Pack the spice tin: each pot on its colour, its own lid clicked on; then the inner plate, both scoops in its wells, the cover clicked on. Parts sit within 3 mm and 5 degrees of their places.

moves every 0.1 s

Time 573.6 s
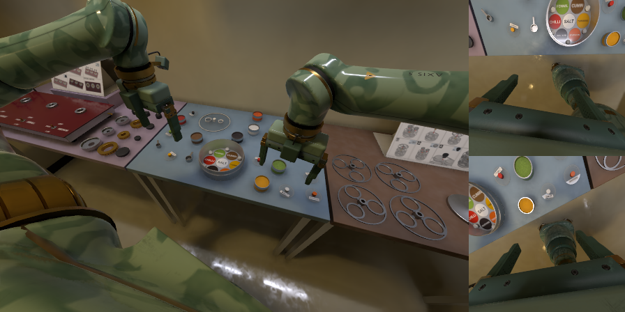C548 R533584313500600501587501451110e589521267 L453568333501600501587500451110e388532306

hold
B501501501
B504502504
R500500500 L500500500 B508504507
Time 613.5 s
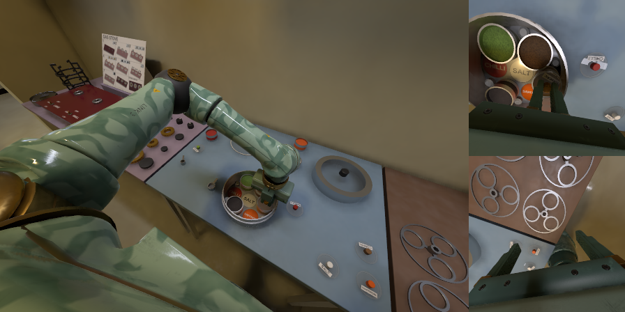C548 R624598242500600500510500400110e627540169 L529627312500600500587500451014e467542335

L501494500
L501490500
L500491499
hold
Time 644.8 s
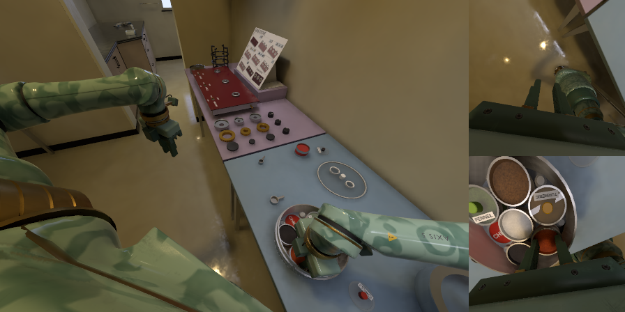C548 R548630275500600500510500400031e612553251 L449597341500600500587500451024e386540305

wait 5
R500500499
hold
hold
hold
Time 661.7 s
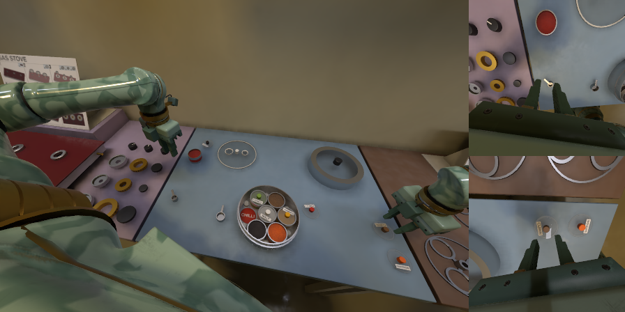C548 R623626295500600499510500400032e627544228 L449597341500600500587500451024e386540305

R506513499
R501508500
R500504500
hold
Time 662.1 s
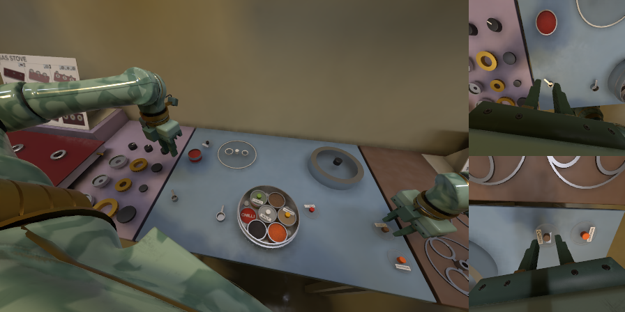C548 R625630295500600500510500400032e627546228 L449597341500600500587500451024e386540305

hold
hold
R499504499
R498510499
R498513499
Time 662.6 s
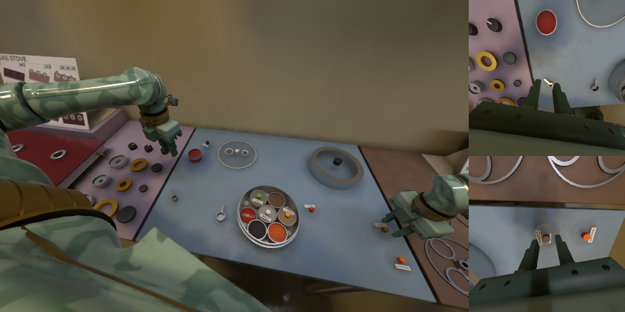C548 R625632295500600500510500400032e627548229 L449597341500600500587500451024e386540305

R499513500
R500509500
R500505500
hold
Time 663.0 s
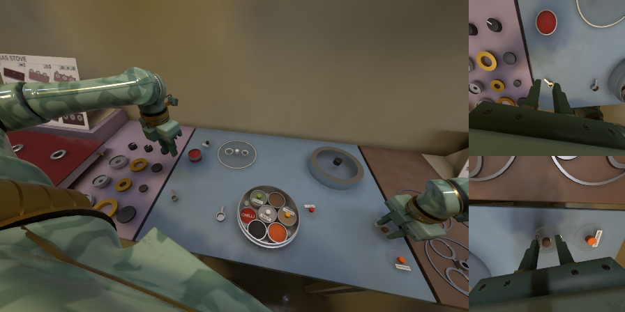C548 R624637295500600500510499400032e626550229 L449597341500600500587500451024e386540305

hold
R500499499501500500468
hold
hold
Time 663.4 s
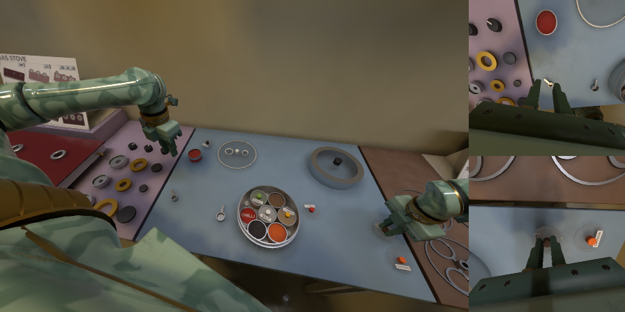C548 R624637294500600500510500400015e626550229 L449597341500600500587500451024e386540305

R500500500
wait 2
R499492500
R497483500
R491474502
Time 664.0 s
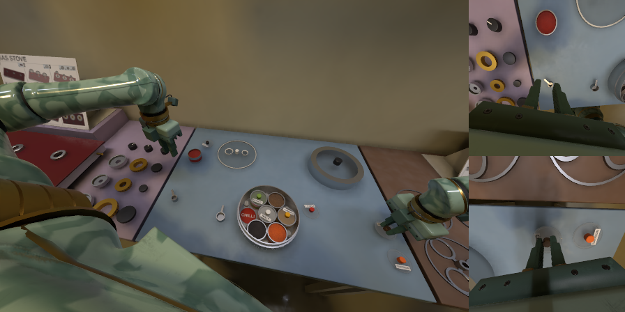C548 R624633295500600501510501400014e627548228 L449597341500600500587500451024e386540305

R484469504
R473468507
R463471509
R456479511
